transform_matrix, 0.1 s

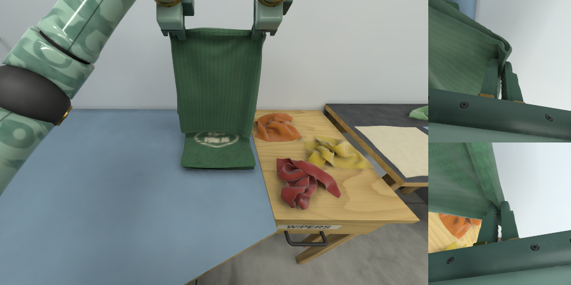R 691 -110 1223, 77 -2 -64, 64 0 77, 7. L 692 87 1222, 76 -1 -65, 65 -1 76, 7. Base. Head 0 43. Camera 186 0 1294, 73 0 -68, 0 -100 0
right matrix: 0.017 0.642 0.766 0.691 1.000 -0.003 -0.019 -0.110 -0.010 0.767 -0.642 1.223; gripper: 0.007
left matrix: 0.010 0.651 0.759 0.692 1.000 -0.008 -0.007 0.087 0.002 0.759 -0.651 1.222; gripper: 0.007
base: 0.000 0.000 0.000
head: 0.001 0.751

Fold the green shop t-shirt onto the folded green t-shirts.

right matrix: 0.017 0.588 0.809 0.716 1.000 -0.003 -0.019 -0.110 -0.009 0.809 -0.588 1.222; gripper: 0.006
left matrix: 0.010 0.597 0.802 0.716 1.000 -0.008 -0.007 0.087 0.002 0.802 -0.597 1.221; gripper: 0.004
head: 0.003 0.752
